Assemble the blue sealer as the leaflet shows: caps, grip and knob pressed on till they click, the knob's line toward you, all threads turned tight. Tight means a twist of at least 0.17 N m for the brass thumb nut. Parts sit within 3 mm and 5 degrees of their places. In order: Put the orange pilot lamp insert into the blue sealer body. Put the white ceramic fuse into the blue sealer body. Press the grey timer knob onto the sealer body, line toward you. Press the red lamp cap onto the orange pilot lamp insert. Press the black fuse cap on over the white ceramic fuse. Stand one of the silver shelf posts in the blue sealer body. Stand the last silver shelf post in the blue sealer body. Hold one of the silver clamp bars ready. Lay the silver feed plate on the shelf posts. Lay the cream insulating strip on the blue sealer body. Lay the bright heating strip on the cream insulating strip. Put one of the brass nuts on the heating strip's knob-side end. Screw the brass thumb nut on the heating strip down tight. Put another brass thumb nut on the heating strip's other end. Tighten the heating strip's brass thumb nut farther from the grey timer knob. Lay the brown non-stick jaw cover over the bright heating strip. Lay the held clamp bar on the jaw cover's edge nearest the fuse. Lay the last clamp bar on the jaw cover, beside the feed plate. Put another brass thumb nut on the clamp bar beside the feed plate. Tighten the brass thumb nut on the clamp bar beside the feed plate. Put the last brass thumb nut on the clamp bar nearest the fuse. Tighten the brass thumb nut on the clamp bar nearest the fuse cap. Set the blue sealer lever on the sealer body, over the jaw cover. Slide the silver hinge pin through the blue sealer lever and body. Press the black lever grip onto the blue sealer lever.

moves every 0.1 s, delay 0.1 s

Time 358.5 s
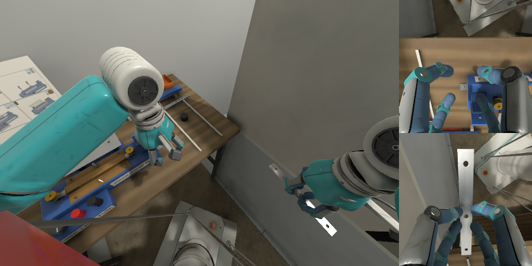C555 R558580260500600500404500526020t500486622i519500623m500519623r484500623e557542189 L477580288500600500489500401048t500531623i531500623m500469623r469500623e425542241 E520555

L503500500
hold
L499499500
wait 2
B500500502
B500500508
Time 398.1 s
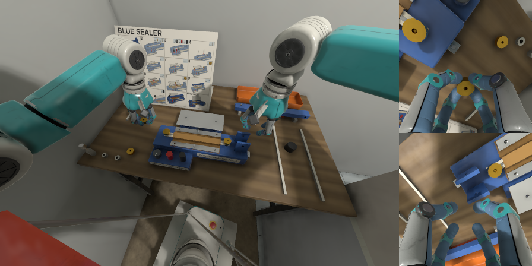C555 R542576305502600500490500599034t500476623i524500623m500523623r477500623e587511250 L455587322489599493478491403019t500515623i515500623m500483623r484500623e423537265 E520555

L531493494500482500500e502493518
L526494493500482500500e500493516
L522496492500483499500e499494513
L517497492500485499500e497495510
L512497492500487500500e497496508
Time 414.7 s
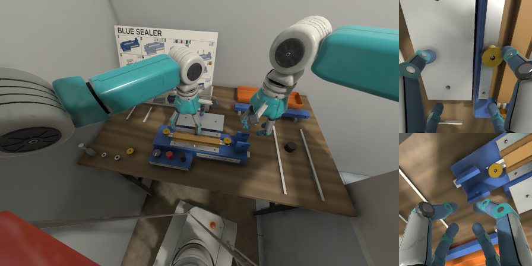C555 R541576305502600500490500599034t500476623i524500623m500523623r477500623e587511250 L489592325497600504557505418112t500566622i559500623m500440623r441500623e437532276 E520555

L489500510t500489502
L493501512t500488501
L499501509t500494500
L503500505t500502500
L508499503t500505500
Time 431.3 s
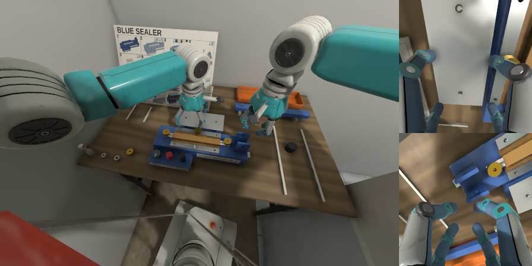C556 R541577305502600500490500599034t500476623i524500623m500523623r477500623e587511249 L493592329497600507559507420096t500550625i559500623m500440623r441500623e441530277 E520555

L491499483t500526494
L492499483t500527493
Lt500528492
Lt500528492
L494499484t500513497i497500500m500503500r503500500
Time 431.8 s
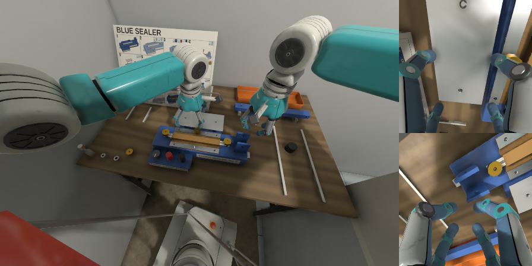C556 R541577305502600500490500599034t500476623i524500623m500523623r477500623e587510249 L492592329497600509562509422099t500553624i559500623m500440623r441500623e440531275 E520555

L497495491498503500500t500496499i489500500m500511500r511500500
L500491495500501500500t500494499i489500500m500511500r511500500e498497504
L505488482500501499500t500494499i489500500m500511500r511500500e497502496
L510491469498501499500t500496500i489500500m500511500r511500500e498508486
L509496472t500498500i488500500m500511500r512500500
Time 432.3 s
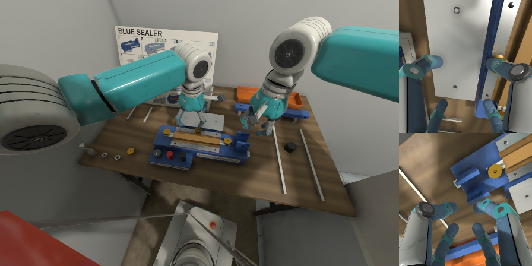C555 R542577305502600500490500599034t500476623i524500623m500523623r477500623e587511250 L494590325497600509564509423080t500545623i547500623m500452623r453500623e440532276 E520555

L506497487498500500500t500496500i488500500m500512500r512500500
L502499495t500493500i488500500m500512500r512500500
L501499497499499499500t500488500i487500500m500513500r513500500
L501499497499498499500t500488500i489500500m500512500r511500500
L502499497499498499500t500488500i494500500m500506500r506500500
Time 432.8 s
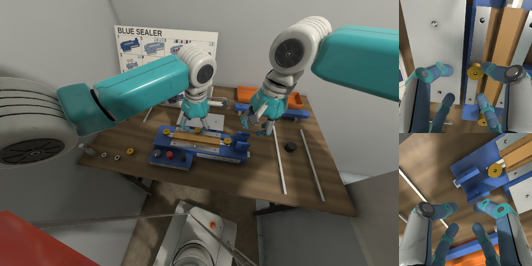C555 R541576305502600500490500599034t500476623i524500623m500523623r477500623e587511250 L497589319498600506565506424048t500533623i528500624m500472624r472500624e440534272 E520555

L501500498499498500500t500498500i496500499m500503499r503500499
L501500498499497500500t500495498i491500497m500509497r509500497
L501499498499497499500t500499499i498500499m500502499r502500499
L501499498499497499500t500495499i495500499m500505499r505500499
L501499498500496500500t500493498i493500497m500508497r507500497
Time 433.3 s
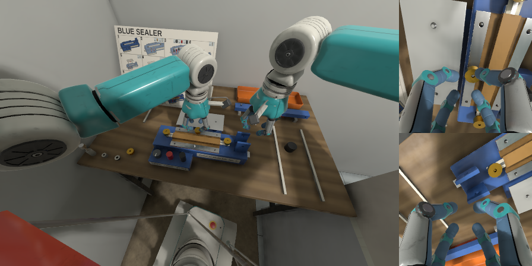C555 R542576305502600500490500599034t500476623i524500623m500523623r477500623e587511250 L497589318499600504568504427034t500526622i521500622m500478622r479500622e441534271 E520555

L500499498500496500500t500491498i490500496m500511496r511500496
L500499498499496499500t500502501i503500501m500497501r497500501
L500499498499496499500t500503502i508500503m500492503r492500503
L501501497499496500500
L502503497499495500500r495500502
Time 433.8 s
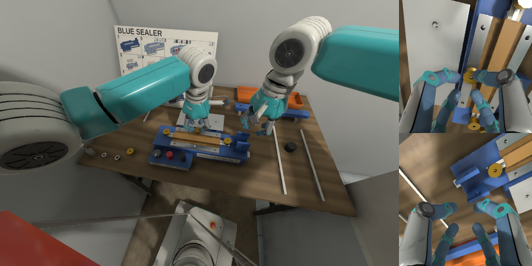C555 R542576305502600500490500599034t500476623i524500623m500523623r477500623e587511250 L498590318499600502574502433032t500524623i522500622m500478622r478500622e442534270 E520555

L502503497499495500500i502500501
L502503497499495499500
L502503497500494499500
L502503497500495500500
L501502498500497500500
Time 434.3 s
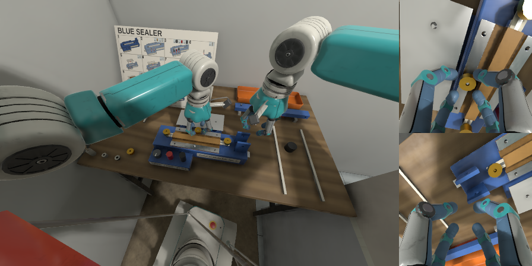C555 R542576305502600500490500599034t500476623i524500623m500523623r477500623e587511250 L499592316500600501580501440033t500524623i524500623m500477623r476500623e444535269 E520555

hold
hold
L500498499
Lt500496500i496500500m500503500r504500500
L501500499499500500500i495500500m500504500r505500500
L502501498t500496500i495500500m500504500r505500500
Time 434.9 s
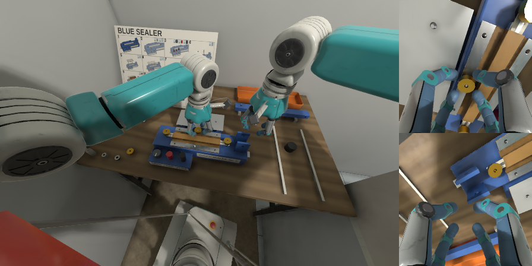C555 R542576305502600500490500599034t500476623i524500623m500523623r477500623e587511250 L499593316500600500581500441029t500521623i521500623m500479623r479500623e445535269 E520555

Lt500496500i495500500m500504500r506500500
Lt500496500i495500500m500499500r506500500
Lt500496500i495500500r501500499
Lt500496500i494500500r500500499
Lt500496500i499500499
Li500500499
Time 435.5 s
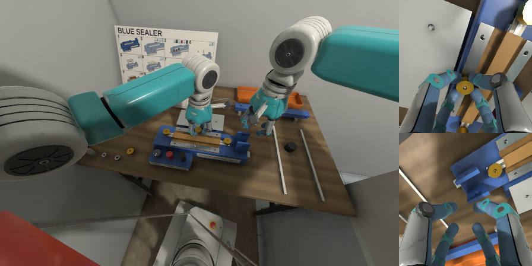C555 R541576305502600500490500599034t500476623i524500623m500523623r477500623e587511250 L500593316500600500581500441023t500515623i516500624m500479623r481500624e445534269 E520555

Lt500491495i483500491m500515494r518500492
L499499499500501500500t500481488i469500480m500529483r531500481
L499499500500507500500t500480486i468500478m500530481r531500479
L498499500500514500500t500482488i471500479r530500480
L498498500500518500500t500481487i469500477m500532479r533500476
L498498500500518500500t500479485i467500474m500535475r536500472
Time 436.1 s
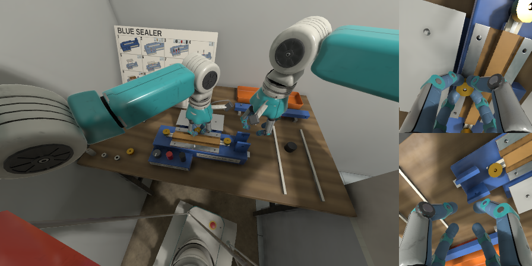C555 R541576305502600500490500599034t500476623i524500623m500523623r477500623e587511250 L500593316500600500572500431017t500511621i512500622m500481622r483500623e444534270 E520555

L497498501500518500500t500478484i466500472m500536473r537500470
L497498501500518500500
L497498501500519500500r537500471
L497498502500519500500
L497498502501519500500
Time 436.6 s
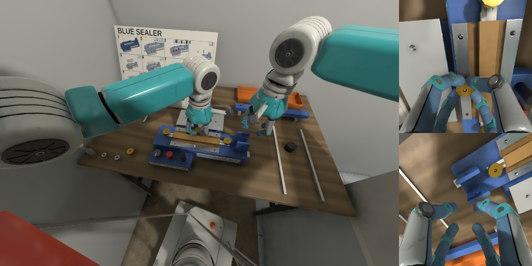C555 R541576305502600500490500599034t500476623i524500623m500523623r477500623e587511250 L500593315500600499549499413016t500510621i511500622m500481622r483500623e442533273 E520555

L497498502501518500500
L497498503500511500500i468499473m499536472r537499470
hold
Li468499473m499536472r537499470
Li468499474m499536473r537499471
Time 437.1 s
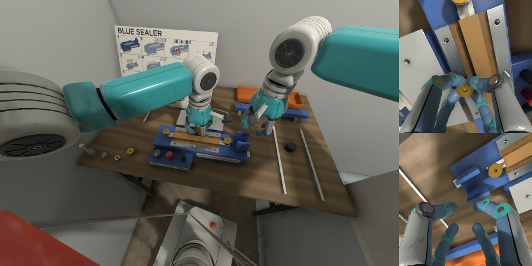C555 R541576305502600500490500599034t500476623i524500623m500523623r477500623e587511250 L500593315500600499528499404016t500510621i511500622m500481622r482500623e441533275 E520555

L498498503t500484489i474499482m499529481r530499480
L499497501t500494497i490500495m499511495r512500495
L500496500500500500500t500501500i501500500m500499500r499500500
L500496500t500502500i502500500m500498500r498500500
Lt500503500i503500500m500498500r498500500
Lt500504499i503500499m500497499r497500499
Lt500510500i510500500m500493500r494500499
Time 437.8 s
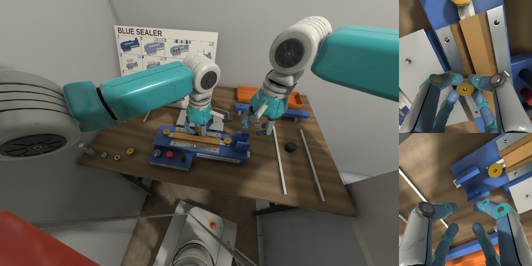C555 R542576305502600500490500599034t500476623i524500623m500523623r477500623e587511250 L500593315500600499529499404024t500514621i514500622m500477622r478500623e441533274 E520555

Lt500509501m500495500
Lt500507502i508500501m500499501r498500500
Lm500502501
hold
L500499498t500501500
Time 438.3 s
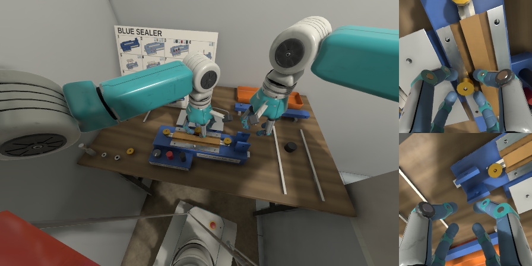C555 R542576305502600500490500599034t500476623i524500623m500523623r477500623e587511250 L500593315500600499529499404037t500524623i524500623m500474623r475500623e441533275 E520555

hold
L500498498
hold
hold
hold
L499493500t500498500i498500500m500504499r502500500
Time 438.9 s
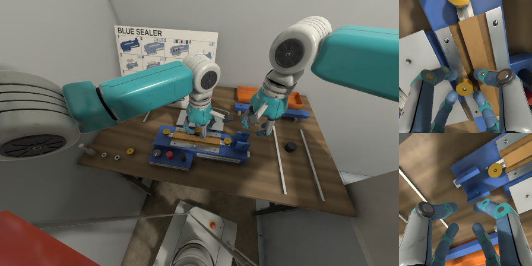C555 R542576305502600500490500599034t500476623i524500623m500523623r477500623e587511250 L501592315500600499528499404036t500525623i524500623m500475623r475500623e441533274 E520555

L499487500t500495498i492500498m500509497r508500498e496498505
L496484499500499500500t500499499i498500499m500503499r502500499
L494485498500498500500t500501501i502500501m500498501r499500501
L495490498
Lt500501501i503500501r498500501
